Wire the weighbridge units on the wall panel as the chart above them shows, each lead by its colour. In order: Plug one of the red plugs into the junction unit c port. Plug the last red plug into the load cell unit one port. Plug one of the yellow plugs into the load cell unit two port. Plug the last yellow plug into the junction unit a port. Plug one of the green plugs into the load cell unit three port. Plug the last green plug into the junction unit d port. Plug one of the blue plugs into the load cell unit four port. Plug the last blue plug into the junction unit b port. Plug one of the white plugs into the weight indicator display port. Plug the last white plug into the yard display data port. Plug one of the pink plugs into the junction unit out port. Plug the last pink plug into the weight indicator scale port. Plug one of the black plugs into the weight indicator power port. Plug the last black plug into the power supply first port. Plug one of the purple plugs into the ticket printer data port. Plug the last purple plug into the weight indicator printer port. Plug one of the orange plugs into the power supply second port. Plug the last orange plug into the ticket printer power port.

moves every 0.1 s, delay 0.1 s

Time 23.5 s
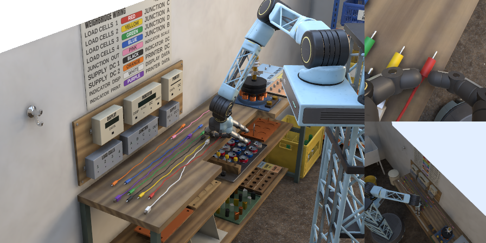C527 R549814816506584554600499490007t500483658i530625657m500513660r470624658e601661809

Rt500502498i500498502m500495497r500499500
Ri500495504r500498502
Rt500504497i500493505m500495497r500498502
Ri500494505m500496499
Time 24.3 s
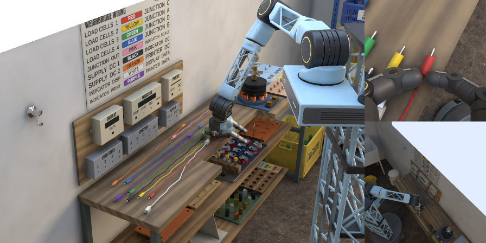C527 R549814816506584554600499490003t500484658i530617664m500510659r470620661e601660809

Rt500506497i500501499m500494498r500498501
Ri500497502r500496503
Rt500506496m500493497r500494504
Rt500507496i500494504r500493505
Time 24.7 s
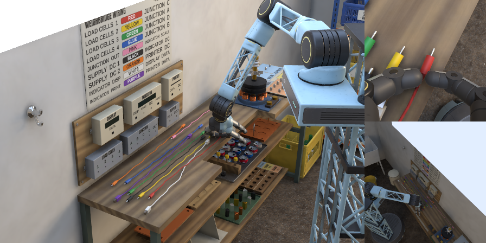C527 R549814816506584554600499490003t500484658i530614665m500510659r470616664e601660809

Rt500507495i500496503m500492496
Rt500508495i500496502m500491496r500496503
hold
Rt500504497i500499500m500495498r500499501
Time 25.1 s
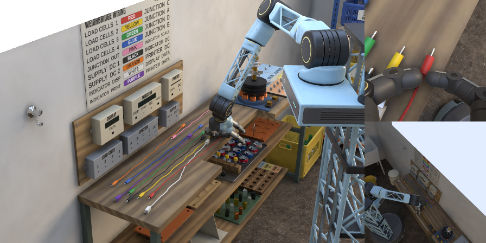C527 R549814816506584554600499490003t500484658i530608669m500510659r470609669e601660809

Rt500499500i500503499m500499500r500502499
Rm500501500
Rt500499500r500501499
Rt500499500m500502500
Rt500498500m500502500
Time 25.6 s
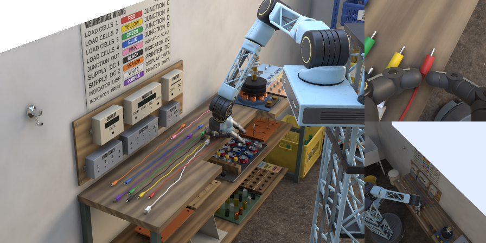C527 R549814816506584554600499490004t500483658i530611668m500511659r470610668e601660809

Rt500495500i500501499m500506500r500502498
Rt500493500i500507494m500509501r500508494
Ri500510492m500508501r500511492
Ri500511491m500506501r500511492
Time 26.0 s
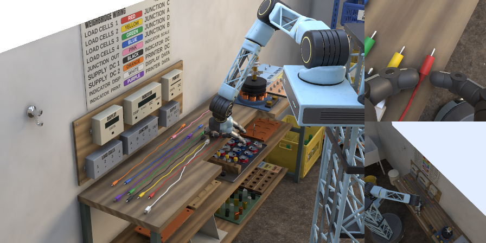C527 R549814816506584554600499490016t500478658i530614666m500517659r470614665e601661809

Rt500499500i500508494r500507494
Ri500505496r500504497
hold
Rr500505496
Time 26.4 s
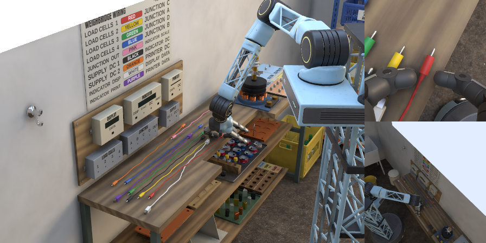C527 R549814816506584554600499490022t500476658i530624657m500521660r470621660e601660809

Ri500502498r500504496
Rr500502498
hold
R500499500
R502493498
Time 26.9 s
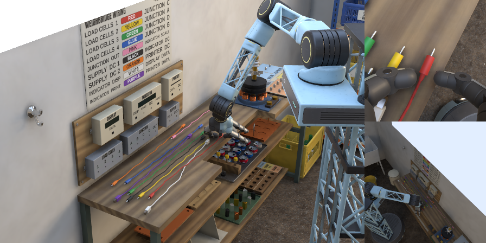C527 R549814816506584554600499490022t500476658i530622659m500522660r470625657e601660809

R504487496
R505483495
R504484495
R502490496
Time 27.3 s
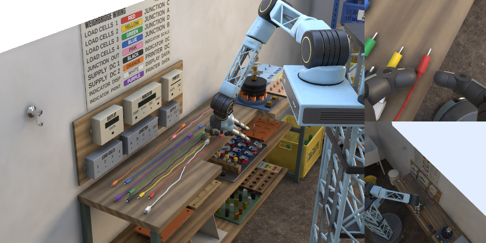C527 R551810815506584554600499490022t500476658i530622659m500522660r470625657e602657809

hold
hold
hold
R498504504500497497500
R495507507500494495500e489504498
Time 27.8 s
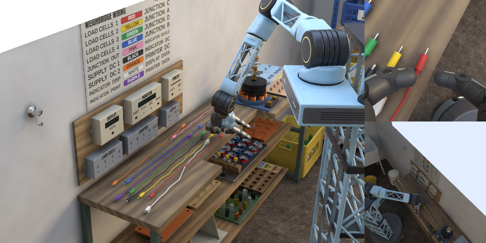C527 R551808814506584554600499490022t500476658i530622659m500522660r470625657e602654809

R494510508500493494500
R496510507500495495500
R499510504
R499510501
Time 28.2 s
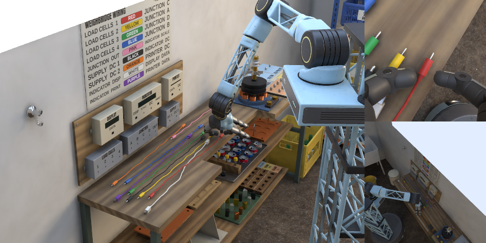C527 R550811817508583555600492498022t500476658i530622659m500522660r470625657e597656808

hold
R500503500
hold
hold
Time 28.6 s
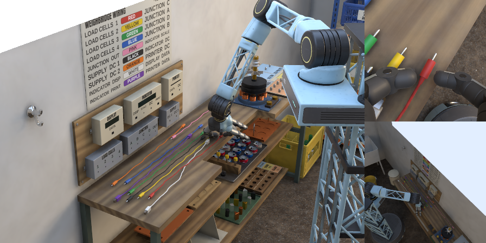C527 R549814817508583555600491499022t500476658i530622659m500522660r470625657e596658808

hold
Rt500500499
Rt500504499i500502498m500497500
Rt500505500m500495500
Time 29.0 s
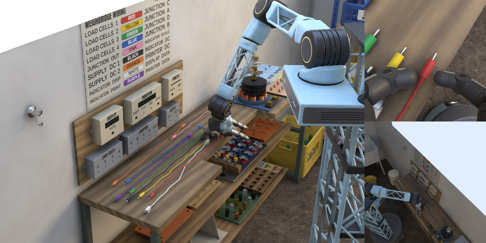C527 R549814817508583555600491499022t500476658i530622659m500522660r470625657e596658808

hold
Rt500504500m500495500
Rt500503500m500495500
Rt500503500m500495500
